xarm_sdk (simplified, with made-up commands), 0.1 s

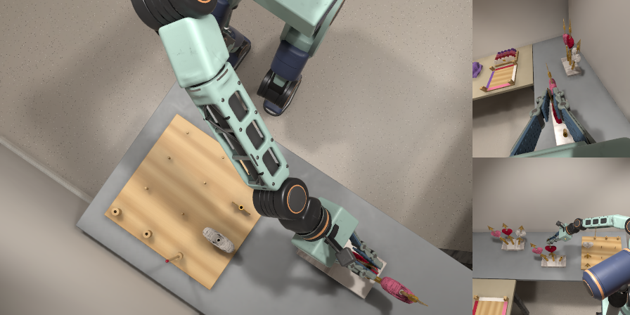R 433 508 1068, -2 76 -65, 100 3 1, 11. Base. Camera 516 261 2158, -10 -6 -99, -57 82 0
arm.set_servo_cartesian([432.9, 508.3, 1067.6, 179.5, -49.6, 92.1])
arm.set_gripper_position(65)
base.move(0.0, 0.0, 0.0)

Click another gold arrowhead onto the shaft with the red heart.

arm.set_servo_cartesian([432.5, 507.9, 1062.6, 179.5, -49.6, 92.2])
arm.set_gripper_position(2)
